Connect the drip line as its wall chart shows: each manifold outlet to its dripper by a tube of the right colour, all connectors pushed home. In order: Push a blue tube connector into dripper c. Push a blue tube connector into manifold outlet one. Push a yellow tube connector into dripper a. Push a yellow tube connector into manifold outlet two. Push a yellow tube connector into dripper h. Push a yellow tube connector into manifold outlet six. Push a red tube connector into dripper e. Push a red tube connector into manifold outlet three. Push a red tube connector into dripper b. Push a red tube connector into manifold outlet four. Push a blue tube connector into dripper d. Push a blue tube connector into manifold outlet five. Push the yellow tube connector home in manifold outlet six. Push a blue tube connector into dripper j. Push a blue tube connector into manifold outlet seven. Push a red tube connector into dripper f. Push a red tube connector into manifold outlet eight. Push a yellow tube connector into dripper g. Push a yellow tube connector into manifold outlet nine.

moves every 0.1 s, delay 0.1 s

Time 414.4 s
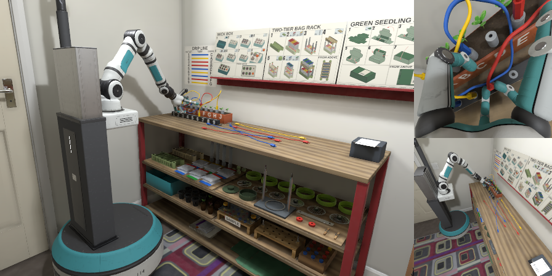C516 R462580745558563551459577451050t500469632i613463629m514532631r487529631l387463629e397467647

R496504494m492505498r506507500
Rm492503498r506506500
R497504494m493502498r505505500
Rm493501499r505505501
Rm494500498r504504500
R497503495m494500498r504503500
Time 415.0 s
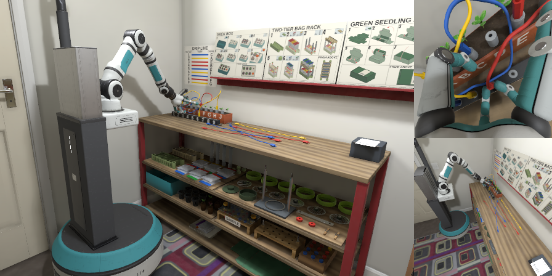C516 R462580745558563551459577451050t500469632i613463629m514531633r486530633l387463629e396466647

Rm495499498r503503500
Rr503502500
Rm496499498r502501500
Rm497498498r502501500
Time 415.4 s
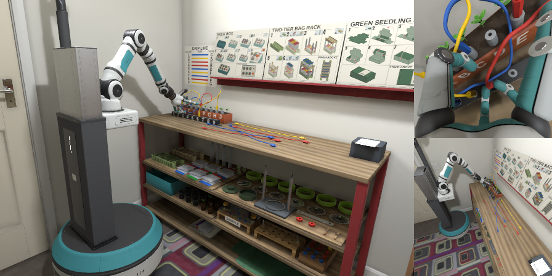C516 R462580745558563551459577451049t500469632i613463629m514530633r486529633l387463629e396466647

Rr501501500
Rm501497499r497497500
Rr495495499
Rm503498500
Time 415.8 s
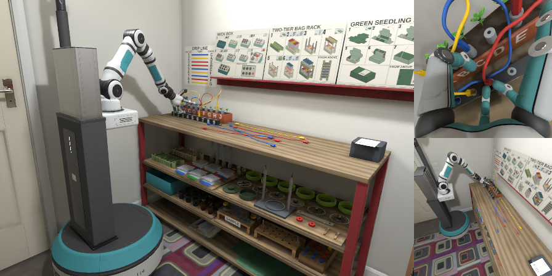C516 R461581744558564551459577451047t500469632i613463629m512528631r485529633l387463629e396466647

Rm505498501r498498500
Rm505499501
hold
hold
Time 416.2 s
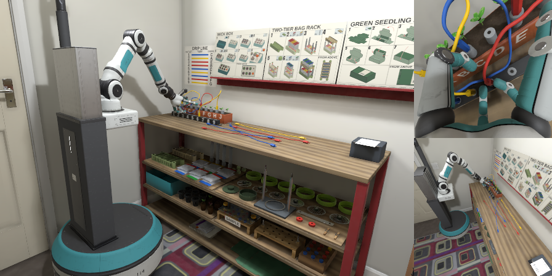C516 R461581744558564551459577451047t500469632i613463629m517525632r482526633l387463629e396466647

R501498498503501499500
R502494498506502499500
R502490498508503498500
R502488499509504497500t500501500m500499500r501498499
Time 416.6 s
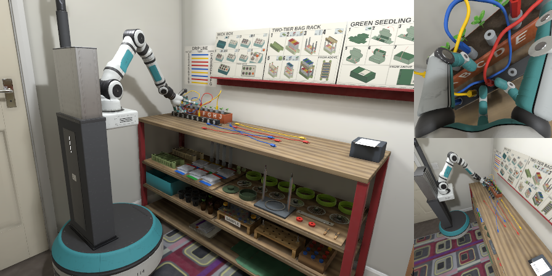C516 R462579744560560553459580456047t500469632i613463629m518526632r482526633l387463629e396466646

R502492499507503498500t500504500m498496500r503495499
R501497498504501499500t500508500r503496500
Rt500508500m497496500r503496500
Rm497497500r503496500
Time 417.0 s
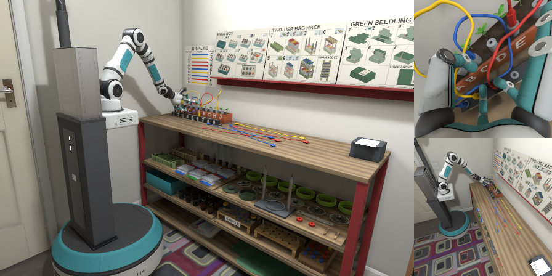C516 R462575744563554556460584464038t500474633i613463629m517522632r484522632l387463629e395465645

Rm497497500
R500502498t500501499m499499499r501499499l501500501
R500503498t500506496i496501503m497495497r503495497l503501502
R500505498t500502500i501500500m499498500r501498500l501500500
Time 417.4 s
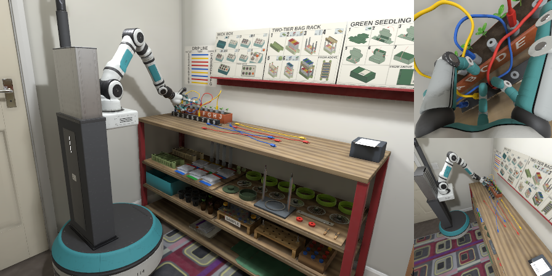C516 R462576744563554556460584464030t500478632i613463629m514520632r487519632l387463629e395465646

R499506497t500503501m497496501r502497501l499500499
R499507497t500502502i502499499r502498502
R499507497t500503501m498497501r502497501
R500508498t500504500m497496500r503496500
